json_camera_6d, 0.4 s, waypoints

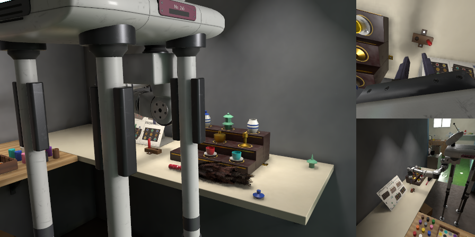R -103 18 1555, 2 98 19, -99 -1 17, 32. Base. Camera 485, -2 -98 -20
{"arm": {"position": [-0.103, 0.018, 1.555], "rotation": [-0.164, 0.193, -0.967, -0.986, -0.011, 0.165], "gripper": 0.032}, "base": [0.000, 0.000, 0.000]}

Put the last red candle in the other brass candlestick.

{"arm": {"position": [-0.155, 0.079, 1.576], "rotation": [-0.088, 0.191, -0.978, -0.996, -0.002, 0.089], "gripper": 0.032}, "base": [0.000, 0.000, 0.000]}
